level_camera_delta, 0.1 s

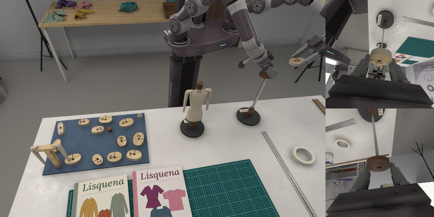R 533 632 838, 67 74 8, -11 0 99, 57. L 668 586 871, -67 74 -10, 15 0 -99, 55. Base. Camera 975, 1 73 68, 100 -1 0

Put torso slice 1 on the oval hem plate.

R500517500500500500490 L500500500500500500490 B500500500
